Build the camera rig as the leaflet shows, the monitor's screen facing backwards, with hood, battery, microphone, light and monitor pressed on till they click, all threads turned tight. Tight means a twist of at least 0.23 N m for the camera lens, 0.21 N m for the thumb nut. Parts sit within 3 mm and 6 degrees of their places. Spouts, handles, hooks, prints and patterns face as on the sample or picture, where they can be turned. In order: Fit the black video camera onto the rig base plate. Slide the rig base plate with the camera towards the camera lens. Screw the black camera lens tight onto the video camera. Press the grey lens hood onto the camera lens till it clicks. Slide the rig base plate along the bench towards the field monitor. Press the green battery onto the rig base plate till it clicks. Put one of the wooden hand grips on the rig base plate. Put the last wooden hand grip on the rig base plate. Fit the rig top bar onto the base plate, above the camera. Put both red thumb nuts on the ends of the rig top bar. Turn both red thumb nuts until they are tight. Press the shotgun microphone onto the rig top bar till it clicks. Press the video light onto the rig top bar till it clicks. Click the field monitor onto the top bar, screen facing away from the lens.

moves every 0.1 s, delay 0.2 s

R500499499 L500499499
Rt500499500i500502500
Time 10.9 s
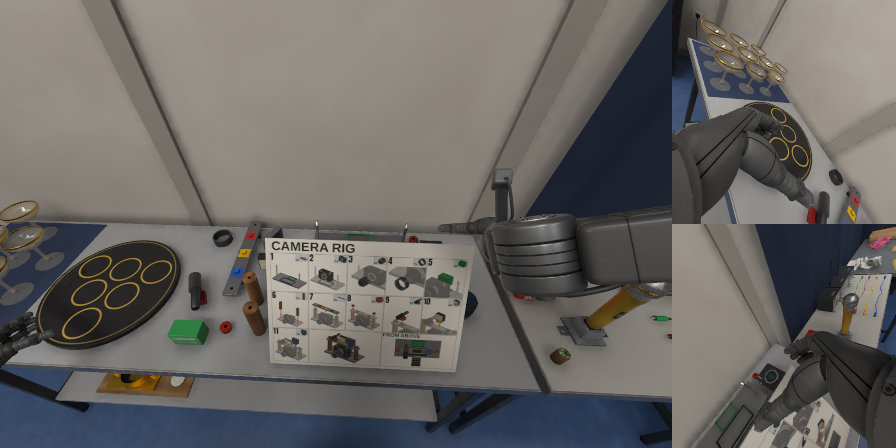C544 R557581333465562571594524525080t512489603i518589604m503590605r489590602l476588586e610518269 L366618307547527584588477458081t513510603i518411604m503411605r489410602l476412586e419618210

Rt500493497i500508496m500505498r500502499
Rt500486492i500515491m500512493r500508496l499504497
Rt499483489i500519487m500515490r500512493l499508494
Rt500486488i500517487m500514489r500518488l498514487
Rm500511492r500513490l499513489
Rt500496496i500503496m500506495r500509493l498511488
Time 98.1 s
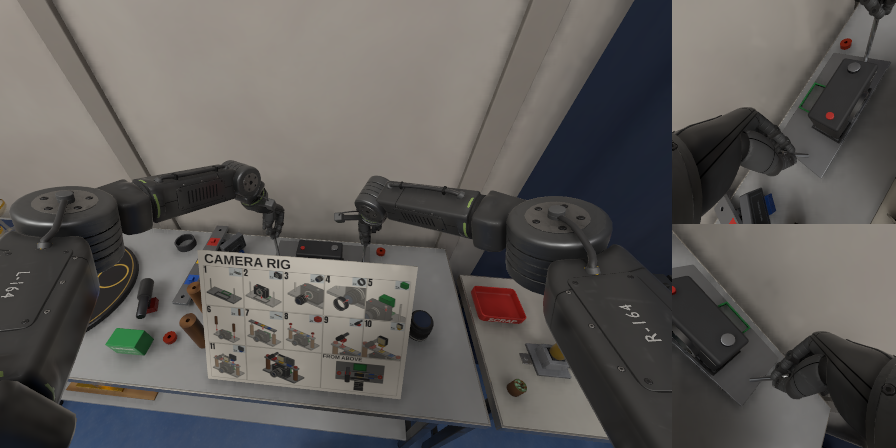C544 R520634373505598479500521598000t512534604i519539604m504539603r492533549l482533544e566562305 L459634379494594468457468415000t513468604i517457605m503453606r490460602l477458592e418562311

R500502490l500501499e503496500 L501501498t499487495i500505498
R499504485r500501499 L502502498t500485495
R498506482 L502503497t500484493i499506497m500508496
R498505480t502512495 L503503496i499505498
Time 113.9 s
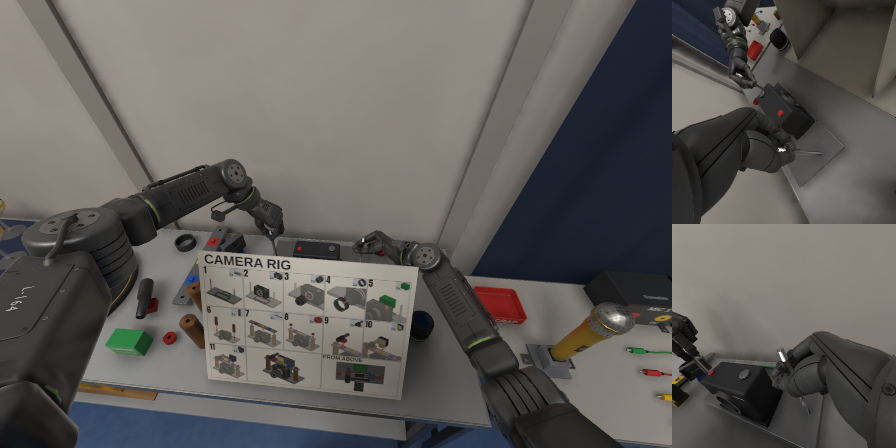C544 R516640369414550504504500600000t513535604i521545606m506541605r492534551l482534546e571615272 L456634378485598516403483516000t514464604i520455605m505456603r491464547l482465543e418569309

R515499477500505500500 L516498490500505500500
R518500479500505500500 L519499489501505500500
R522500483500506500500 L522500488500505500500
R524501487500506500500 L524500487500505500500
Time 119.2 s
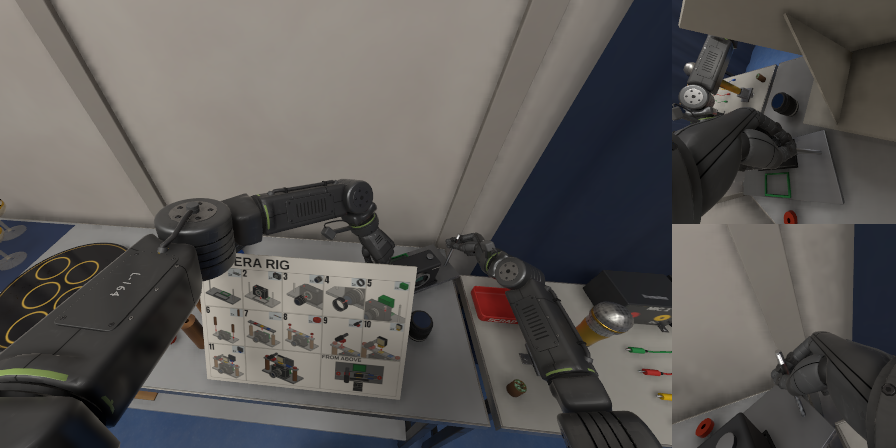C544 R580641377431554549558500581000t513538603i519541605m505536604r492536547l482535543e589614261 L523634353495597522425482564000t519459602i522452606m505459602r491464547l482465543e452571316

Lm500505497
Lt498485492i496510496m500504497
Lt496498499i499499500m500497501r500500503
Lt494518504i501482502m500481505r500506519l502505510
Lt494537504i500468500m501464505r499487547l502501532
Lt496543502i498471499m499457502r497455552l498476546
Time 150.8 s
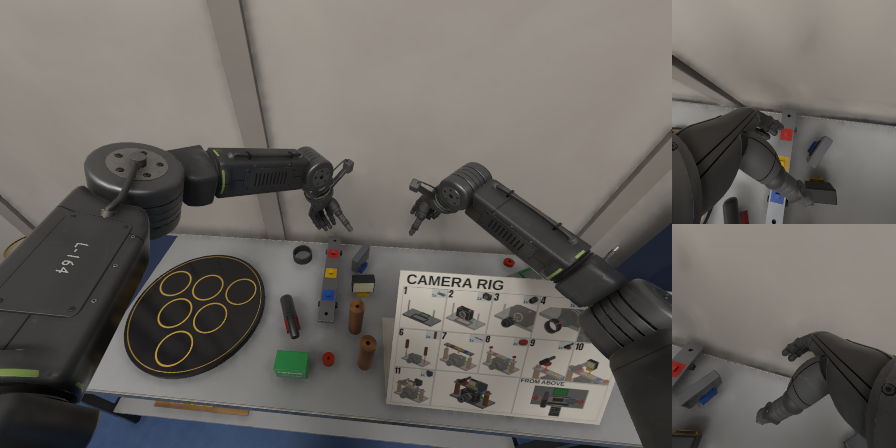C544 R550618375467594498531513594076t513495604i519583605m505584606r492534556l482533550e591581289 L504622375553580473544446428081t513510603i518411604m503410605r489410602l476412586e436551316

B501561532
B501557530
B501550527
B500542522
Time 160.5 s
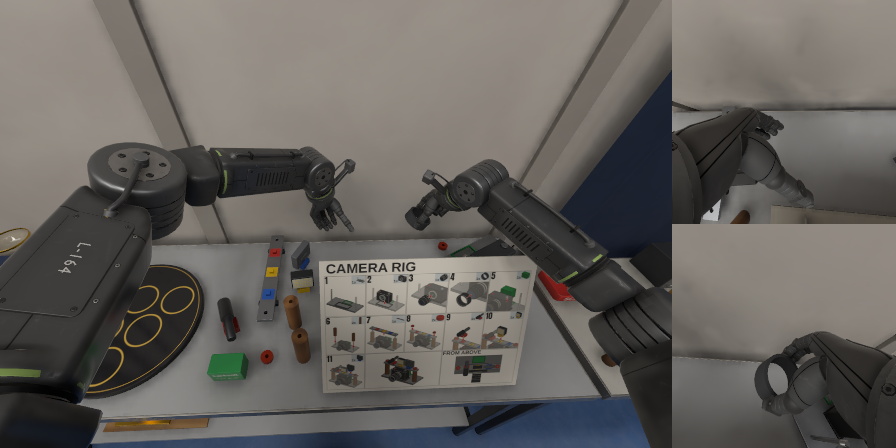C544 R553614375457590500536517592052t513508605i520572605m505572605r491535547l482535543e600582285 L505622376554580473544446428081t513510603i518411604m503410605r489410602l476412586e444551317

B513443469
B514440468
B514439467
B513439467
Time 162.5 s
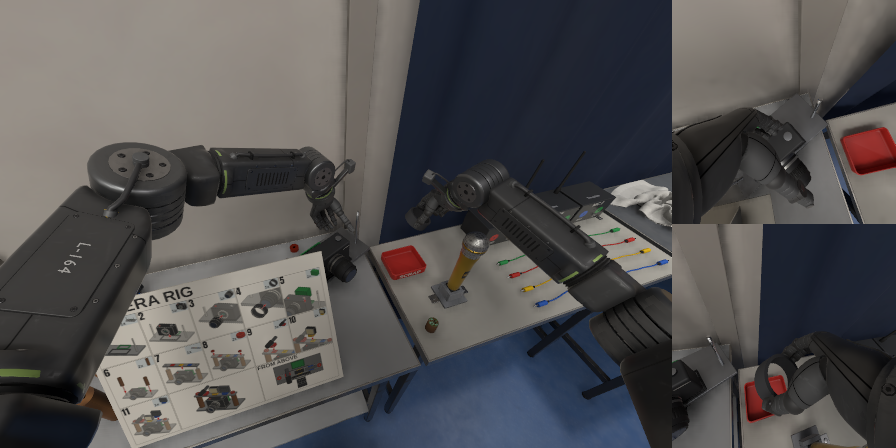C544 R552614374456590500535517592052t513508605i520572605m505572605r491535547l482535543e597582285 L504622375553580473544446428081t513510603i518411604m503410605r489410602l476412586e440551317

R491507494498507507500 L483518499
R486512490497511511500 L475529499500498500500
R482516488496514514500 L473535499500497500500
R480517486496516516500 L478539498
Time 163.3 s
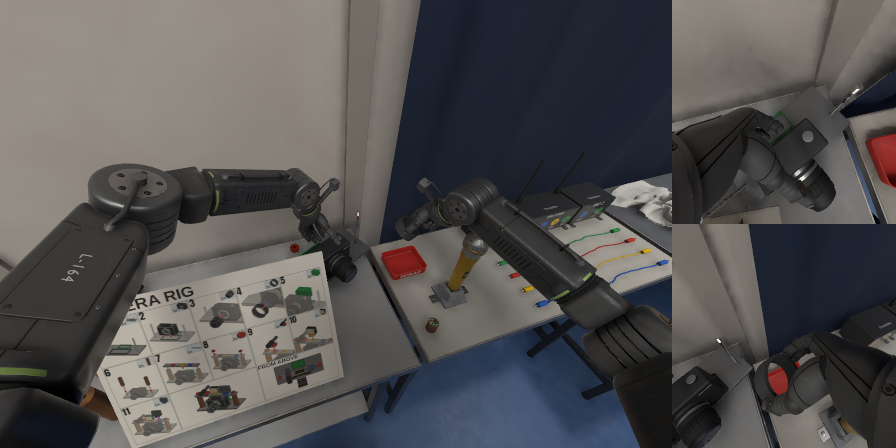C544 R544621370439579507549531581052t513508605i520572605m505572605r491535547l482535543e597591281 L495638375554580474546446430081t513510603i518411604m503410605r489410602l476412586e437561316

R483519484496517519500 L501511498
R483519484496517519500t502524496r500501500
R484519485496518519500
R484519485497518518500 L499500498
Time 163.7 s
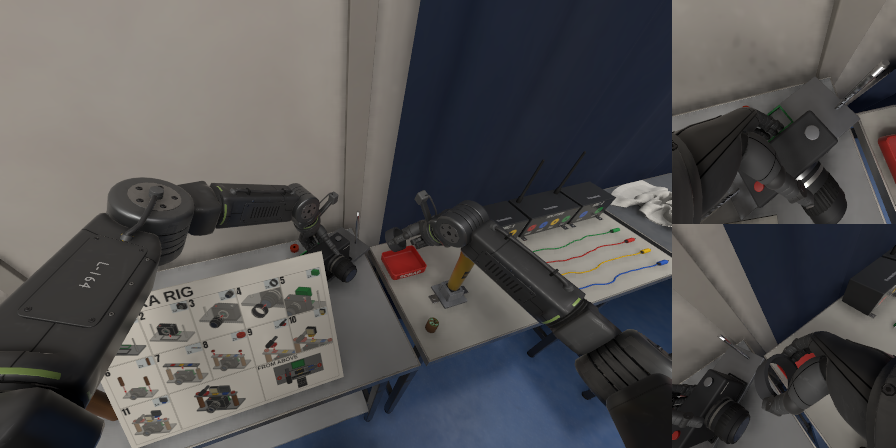C544 R538627365426565517556546569052t513508605i520572605m505572605r491535547l482535543e596598276 L495645375554580474546446430081t513510603i518411604m503410605r489410602l476412586e438564316

R485519485497518518500
R485519484497517519500
R485519484497517519500e491523479
R485519484497517519500e489523478
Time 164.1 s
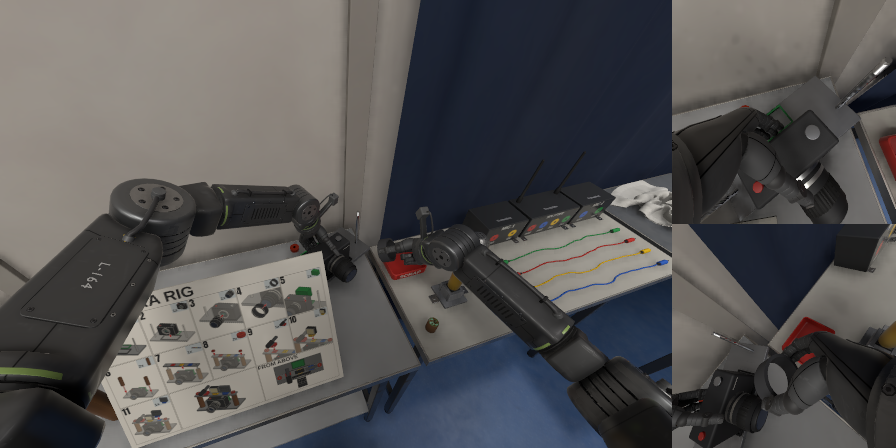C544 R532633362419550530557560556052t513508605i520572605m505572605r491536547l482535543e593606269 L495645375554580474546446430081t513510603i518411604m503410605r489410602l476412586e438564316

R486520484497517519500e487523477
R486520484497517520500e484524475
R486521484497517520500e482524474
R486521485498517520500
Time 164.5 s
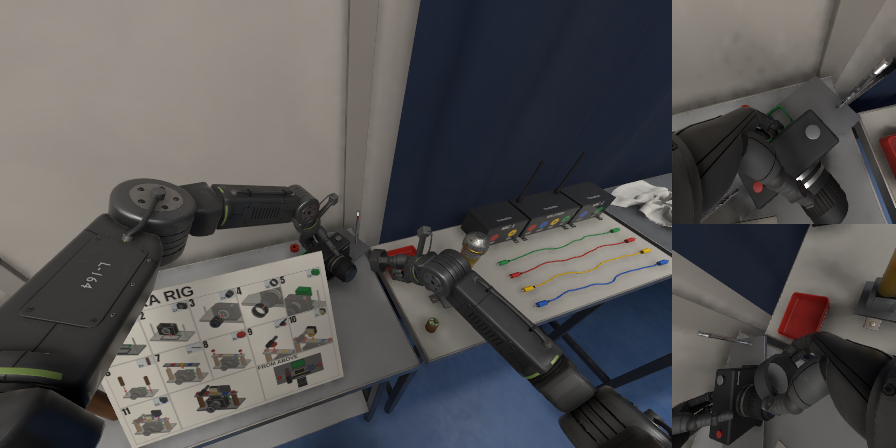C544 R527639357417531546552575542052t513508605i520572605m505572605r491536547l482535543e590613262 L495645375554580474546446430081t513510603i518411604m503410605r489410602l476412586e438564316

R486521485498516520500
R486521485498516520500
R487521485498515520500
R486520488498514518500e467520474
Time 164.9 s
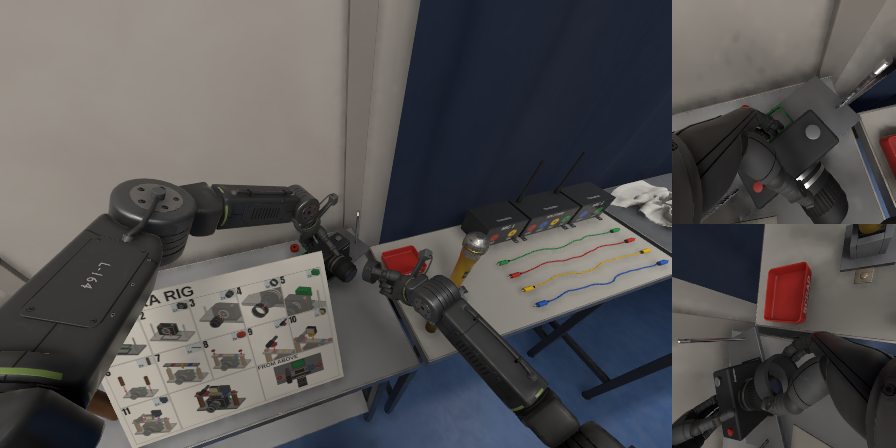C544 R524644354421517558542585533052t513508605i520572605m505572605r491536547l482535543e583621253 L495645375554580474546446430081t513510603i518411604m503410605r489410602l476412586e438564316

R485517493499512516500e463517478
R483512501499509512500e464513490
R482508507499506507500
R486504508
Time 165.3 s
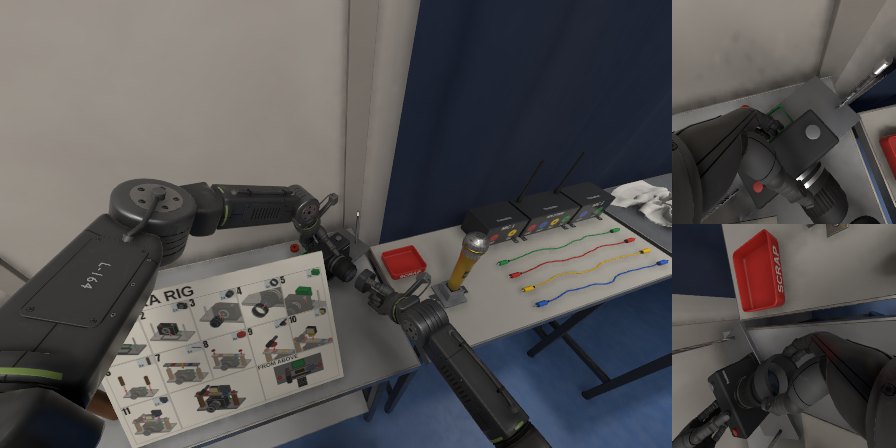C544 R519651351429502570527593525052t513508605i520572605m505572605r491536547l482535543e573627245 L495645375554580474546446430081t513510603i518411604m503410605r489410602l476412586e439564317

R490502506500502502500
hold
hold
hold
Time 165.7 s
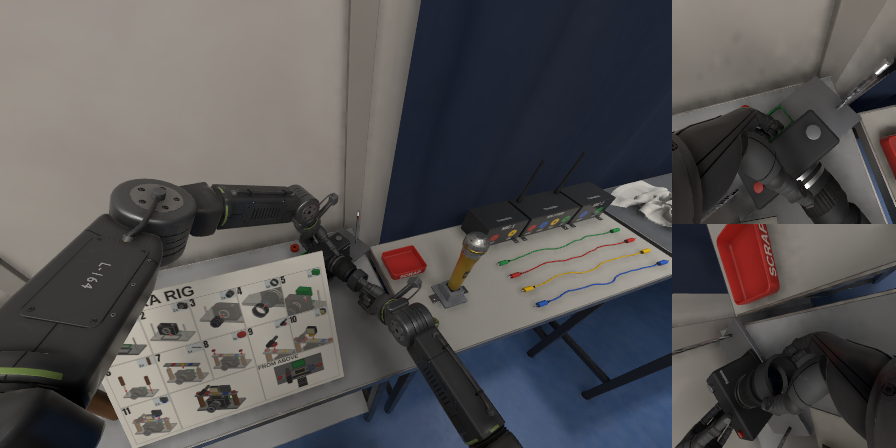C544 R515652353431500572525594524052t513508605i520572605m505572605r491536547l482535543e567628246 L495645375554580474546446430081t513510603i518411604m503410605r489410602l476412586e439564316

hold
R498499502500499499500 L502499497
R497500505499498499500 L504499495
R495500506 L505499495500500499500
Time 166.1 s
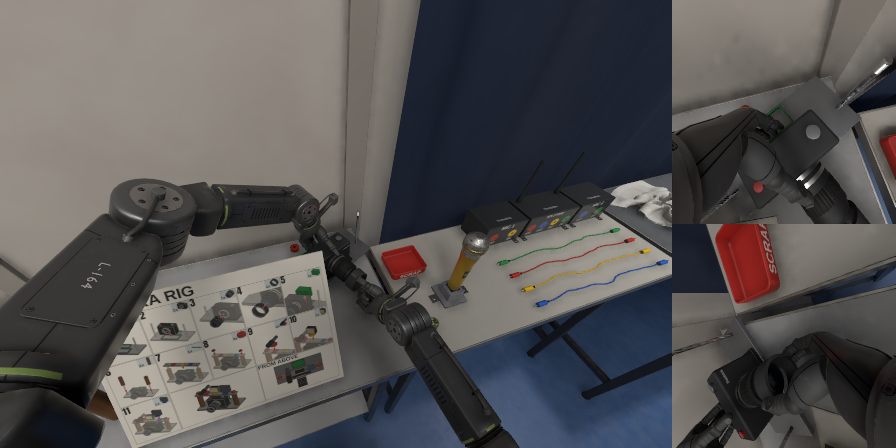C544 R515652354431500572525594524052t513508605i520572605m505572605r491536547l482535543e567628247 L495645375554580474546446430081t513510603i518411604m503410605r489410602l476412586e439564317

R495500506
R495499504
R495499504
hold
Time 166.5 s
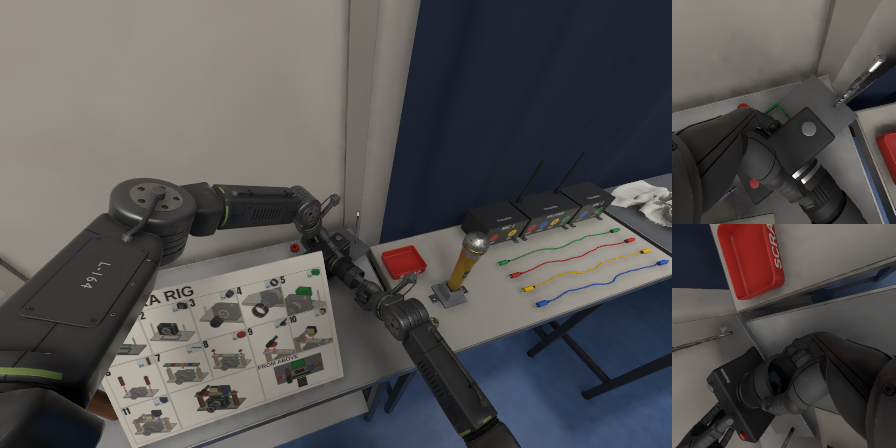C544 R513652356430501571525594524052t513508605i520572605m505572605r491536547l482535543e566627249 L496645374554580474546446430081t513510603i518411604m503410605r489410602l476412586e439563316

hold
R498499501
hold
hold
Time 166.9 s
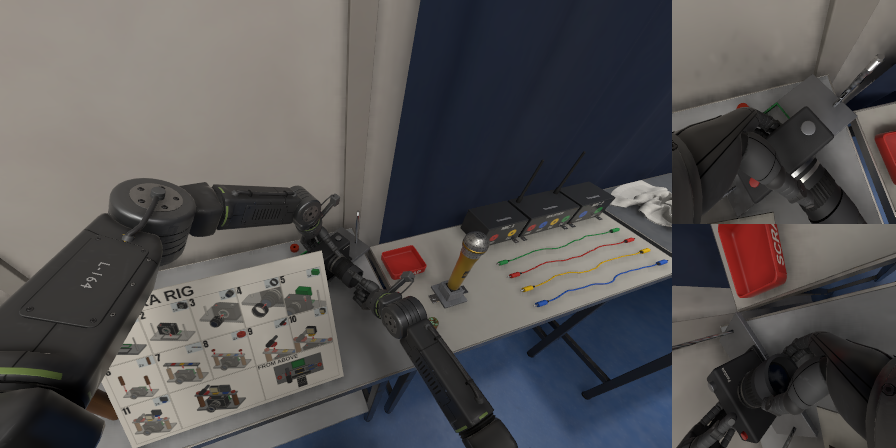C544 R513652357430501571525594524052t513507604i520572605m505572605r491536547l482535543e565627250 L496645374554580474546446430081t513510603i518411604m503410605r489410602l476412586e438564317

R497499502t501530494i498485499m500484497 L501500498
R495499504t504547483i498475496m499475493l500500501 L502500497
R494499505t506557472i497469492m499470489 L503500496
R493499506i497469492 L503500495m501501501
R491499507t507557470i497467491m500468488l500500499 L504501495
R490499508 L504502494i500503501
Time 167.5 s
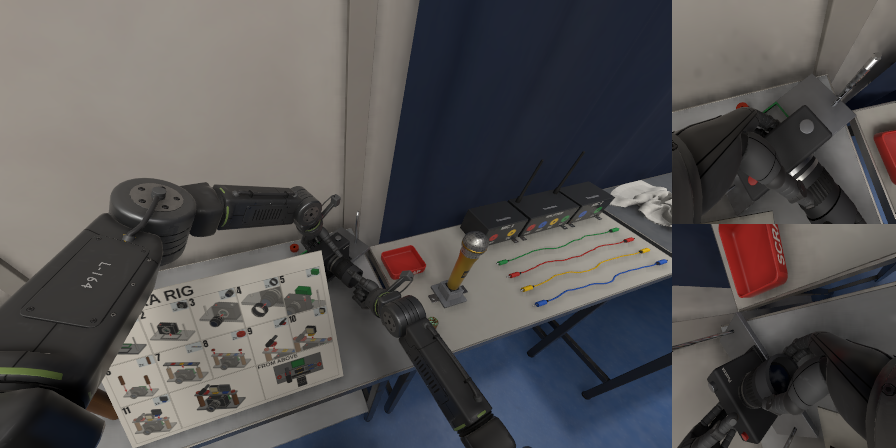C544 R512652358430501571525594524050t513508605i519571605m504571605r491536547l481535544e564627251 L497645374554580475546446430081t513510603i518408603m503408604r489409602l476412586e438563317

R489499509m500469489 L505502494i500505502m500505502r501502501
R489499510 L506502494m500507502
R489499509 Li500508503m500509502r500505502
Li500510504m500511502
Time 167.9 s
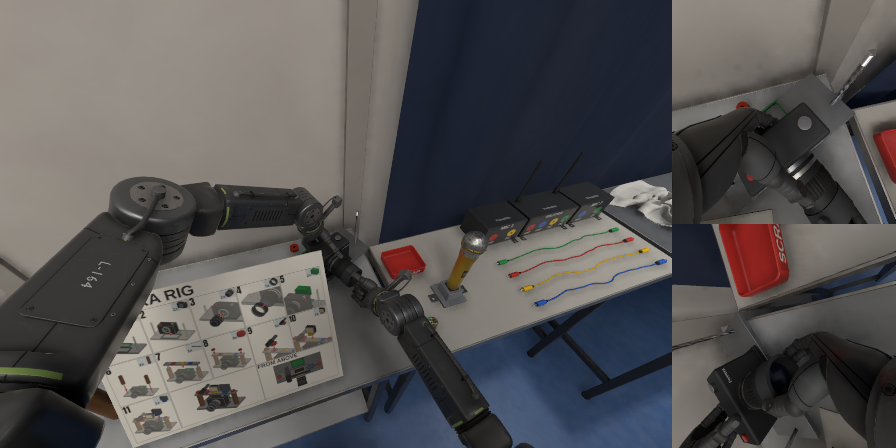C544 R511652359430501571525594523050t512507604i519569605m504570604r491536547l481535543e563627253 L497645374553581476547447429081t513511603i518405602m504404604r490406601l476412586e438563318

R490498507 Li500512505m500513503r500508503
Li499514505m500515503r500509503
L506502493i499515505m500516503r500510503
Li499516505m500517503r500511503
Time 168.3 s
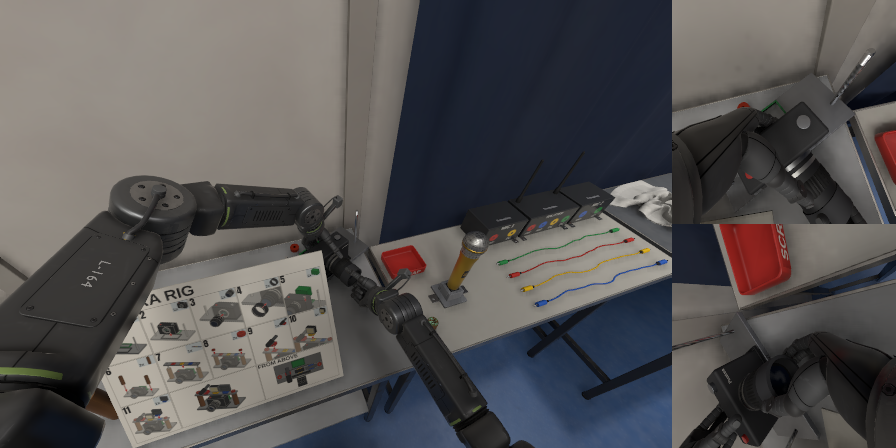C544 R511653359430501571525594523050t512506604i519568605m503569604r491536547l481535543e563627253 L497645374553581476548448429081t513511603i518405602m504403603r490405601l476412586e439563317

Li499517506m500518503r500512503
Li499518506m500519503r500512503
Li499519506m500520503r500513503
Li499520506m500521503
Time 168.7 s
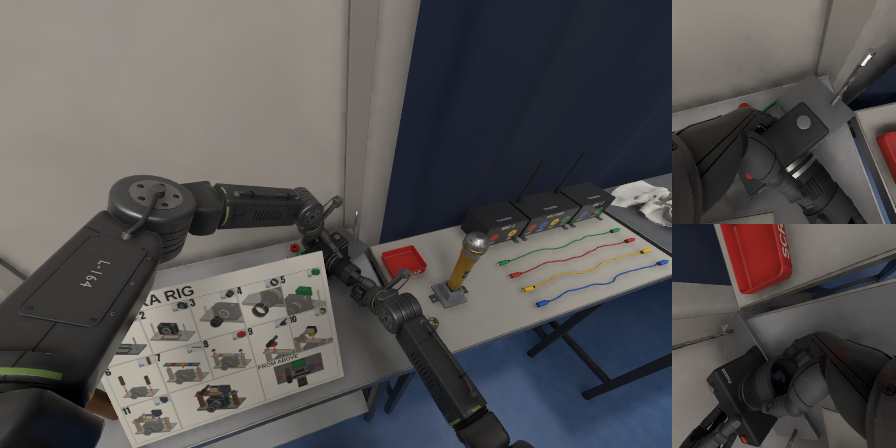C544 R511653359430501571526594523050t512506604i519568605m503569604r491536547l481535543e563627252 L497645373553582476548448429081t513510603i518406602m504405604r489406601l476412586e439562317

Li499520506m500521503r500513504
R492497506 Li499521506m500522503r500513504
R491497507
R490497508 Li499521505m500522502r500513503
hold
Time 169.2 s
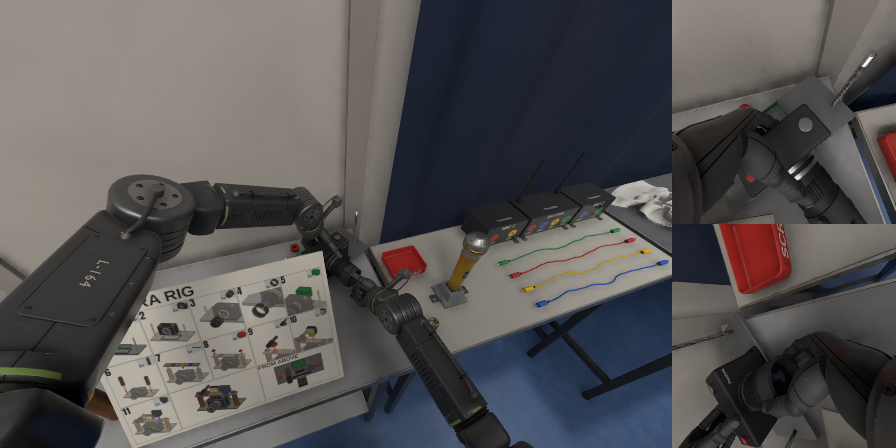C544 R511653359430501571525594523050t512506604i519568605m503569604r491536547l481535543e563627252 L496645374553582477548449429081t513510603i518409603m504408605r489409602l476412586e438562317

Lm500522502
Li500520505r501511502
hold
hold
Lm499521501
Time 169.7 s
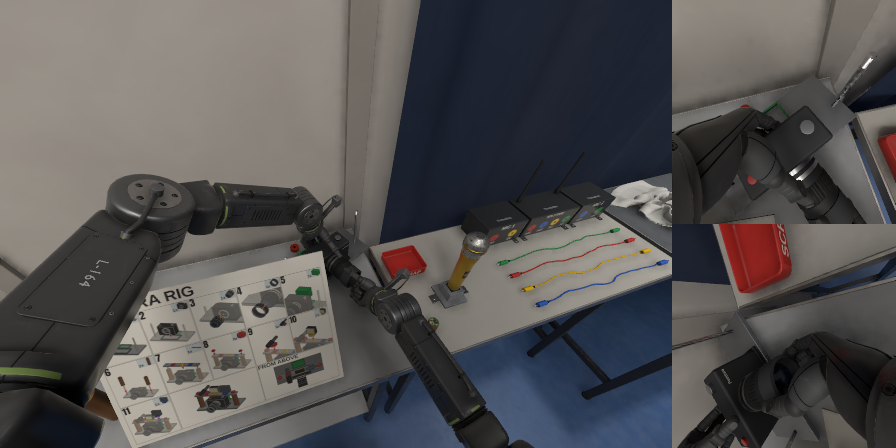C544 R511653359430502571526594523050t512506604i519568605m503569604r491536547l481535543e563627252 L496645374553582477548449429081t513510603i518411604m504410605r490411602l476412586e439562317

R493496505 L509503491r500510502
R495496503 L506502494i499520504
R498496501 L503501497
R500496499 L500500499i499519504m500521501r500509502
R501496497 L499499500i499517503m500519501r500507501
R503496496 L498499501m500516500r500504501
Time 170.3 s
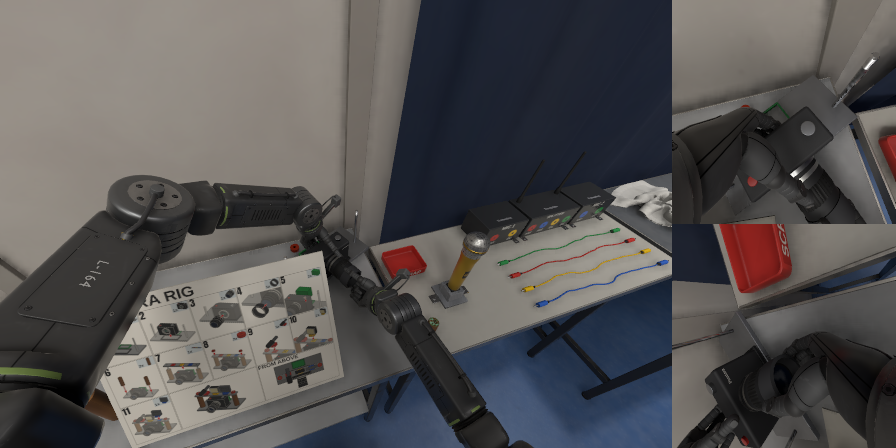C544 R511653358430501571525594523050t512506604i519568605m503569604r491536547l481535543e563627252 L496645374553581476547448429081t513510603i518414605m503413606r489414603l476412586e438563316

R503496495 L498499500i499511502m500512500
Li500507501r500495499
L501498497i500503501r500492498
Li500501500m500502500r500492498
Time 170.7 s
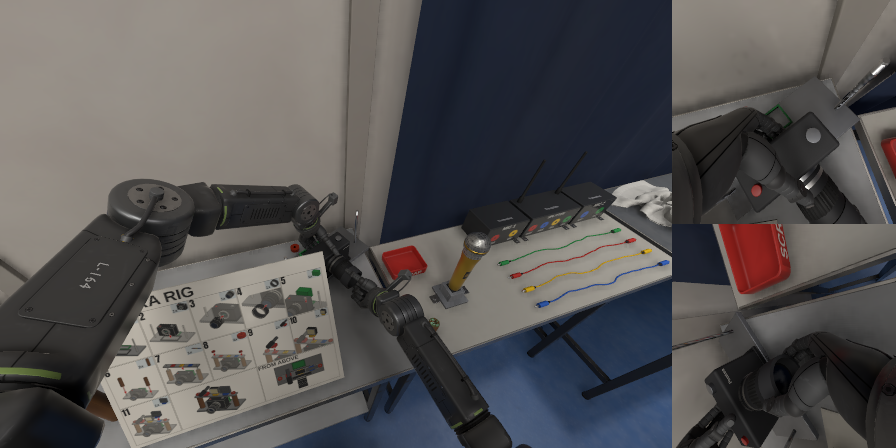C544 R512652357430501571525594523050t512507604i519569605m503570604r491536547l481535543e564627250 L495645375554580475546446429076t513510603i517422607m503422607r489419604l476412586e438564315

Li500497500m500499500
Li500495499m500497500
Li500493498m500496499
Li500492498m500495500
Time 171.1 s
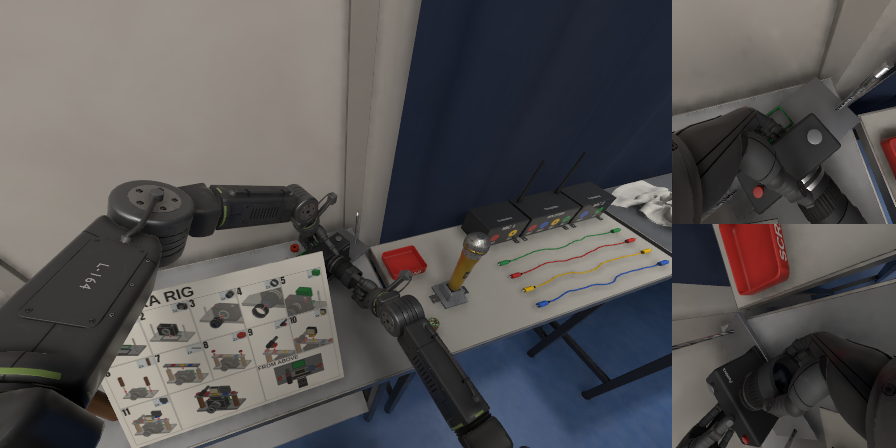C544 R512652357430502571526594523050t512507604i519569605m503570604r491536547l481535543e564627250 L495645375554580474546446430077t513510603i517421607m503422607r489410602l476412586e438564316

Li500493498m500493499
L501499498i500494498m500492499
hold
hold
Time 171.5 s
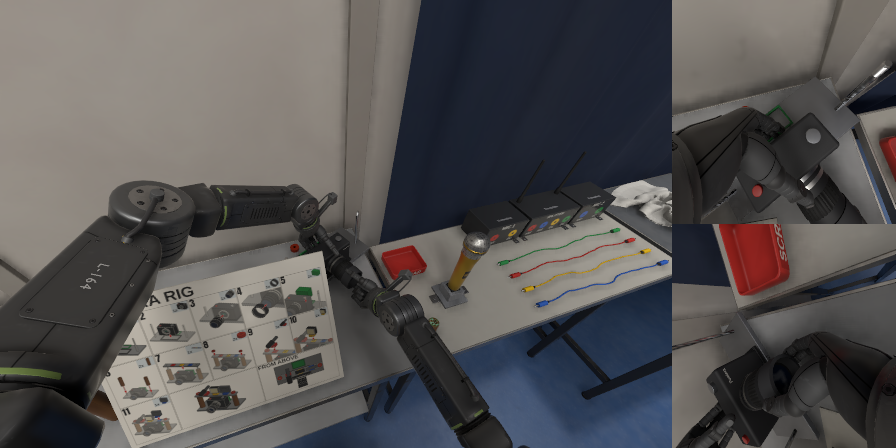C544 R512652357430502571526594523050t512507604i519569605m503570604r491536547l481535543e564627250 L495645375555580474546446430081t513510603i517413605m503415606r489410602l476412586e438564316

hold
hold
L501498498
hold
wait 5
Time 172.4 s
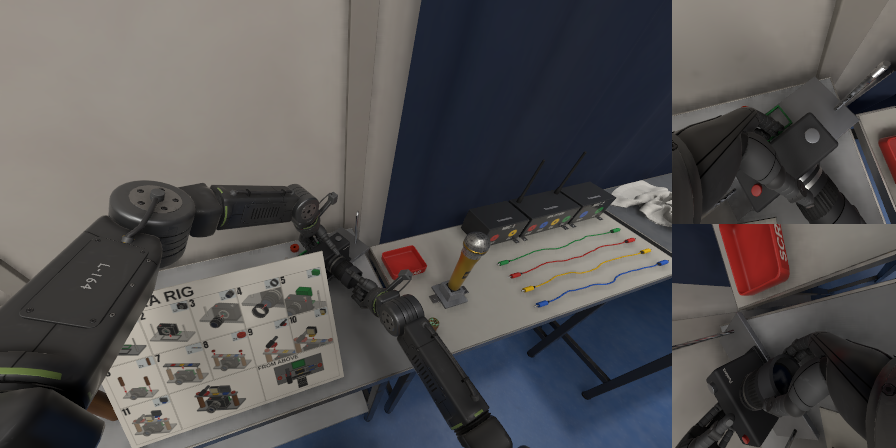C544 R512652357430502571526594523050t512507604i519569605m503570604r491536547l481535543e564627250 L495645375555580474546446430081t513510603i517413605m503411605r489410602l476412586e438564316

hold
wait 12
Rt507558471m502469488
hold
hold
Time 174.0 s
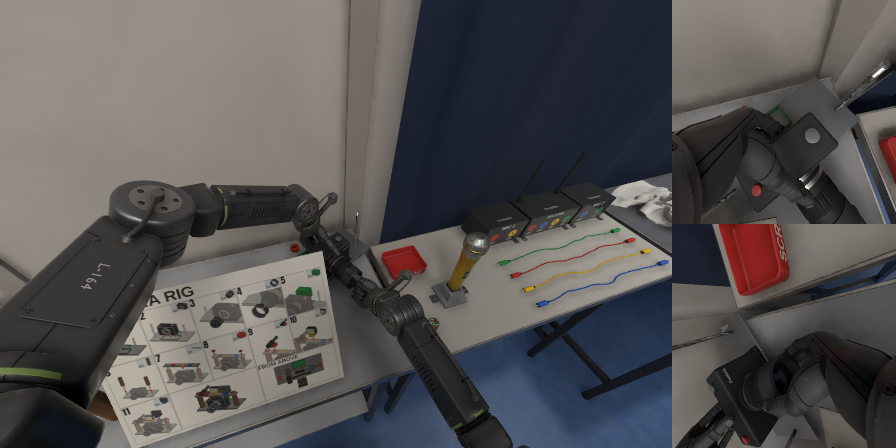C544 R512652357430502571526594523050t512507604i519569605m504570604r491536547l481535543e564627250 L495645375555580474546446430081t513510603i517412605m503411605r489410602l476412586e438564316

hold
hold
hold
hold
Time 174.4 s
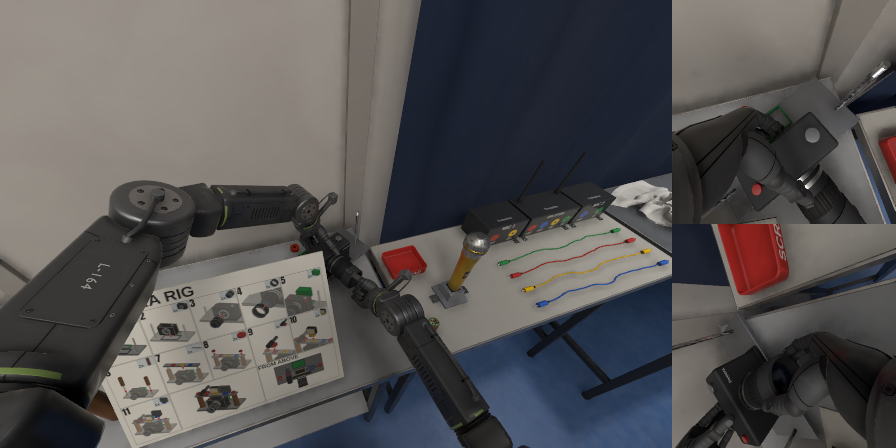C544 R512652357430502571525594523050t512507604i520569605m507570604r491536547l481535543e564627250 L495645375555580474546446430081t513510603i517412605m503411605r489410602l476412586e438564316

hold
hold
Rt509559470
hold
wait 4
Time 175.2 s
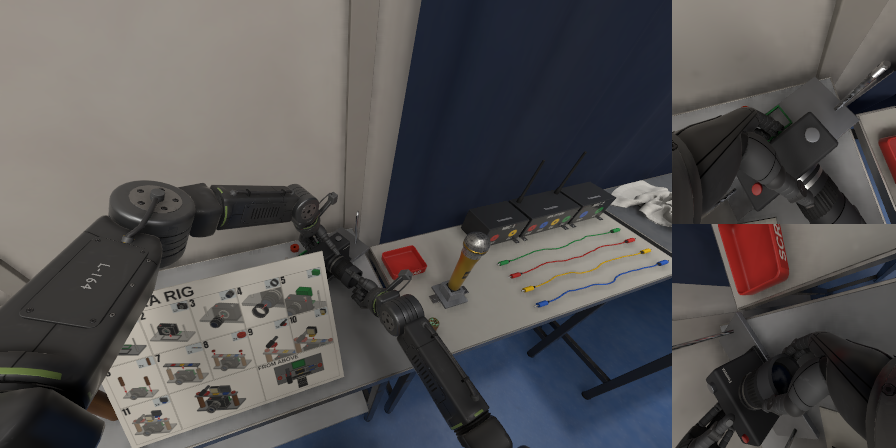C544 R512652357430502571526594523050t512507604i521569605m507570604r491536547l481535543e564627250 L495645375555580474546446430081t513510603i517412605m503411605r489410602l476412586e439564316

hold
hold
hold
Rt510559470m497469487
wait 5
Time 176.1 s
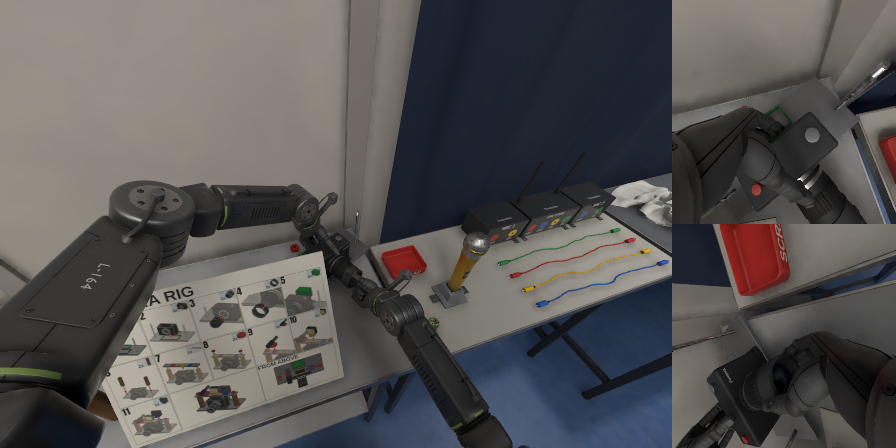C544 R512652357430502571526594523050t512507604i520569605m503570604r491536547l481535543e564627250 L495645375555580474546446430081t513510603i517412605m503411605r489410602l476412586e438564316

hold
hold
hold
Rm502470488
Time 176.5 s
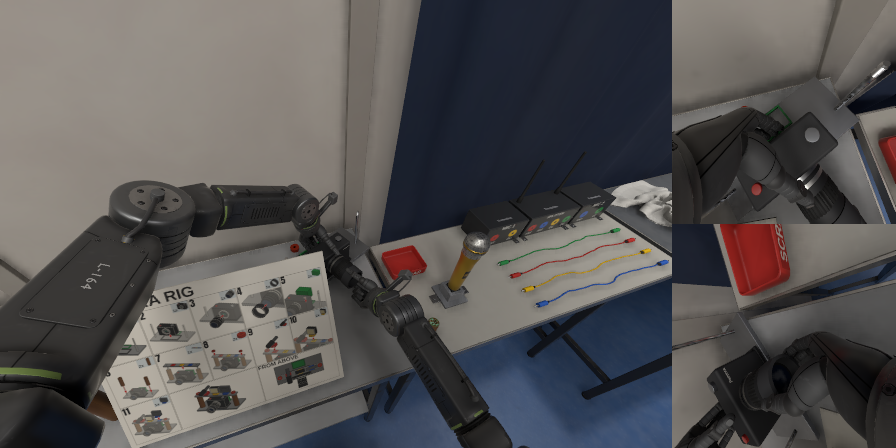C544 R512652357430502571526594523050t514507604i519569605m503570604r491536547l481535543e564627250 L495645375555580474546446430081t513510603i517412605m503411605r489410602l476412586e438564316

hold
hold
hold
hold
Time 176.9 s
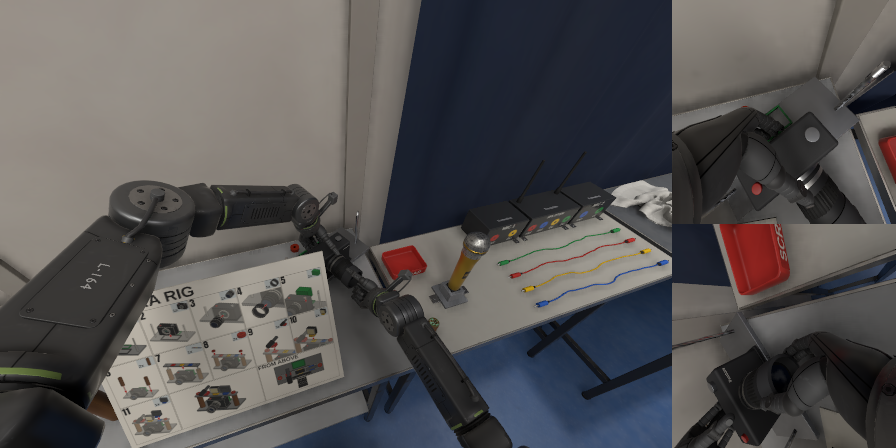C544 R512652357430502571526594523050t515507604i520569605m506570604r491536547l481535543e564627250 L495645375555580474546446430081t513510603i517412605m503411605r489410602l476412586e439564316

hold
hold
hold
hold
hold
Rt505559470m499469488
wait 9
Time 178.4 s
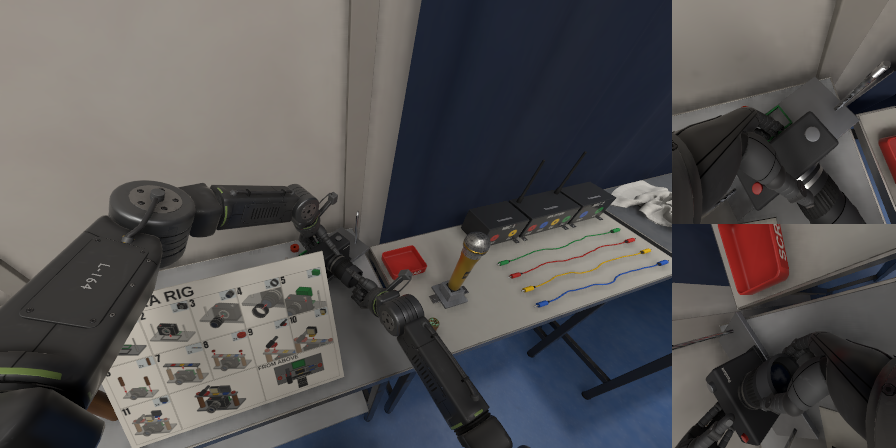C544 R512652357430502571526594523050t514507604i521569605m508570604r491536547l481535543e564627251 L495645375555580474546446430081t513510603i517412605m503411605r489410602l476412586e439564316

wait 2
Ri497470492m496468487
hold
Rm500469488
Rm508475491 L500499498
hold
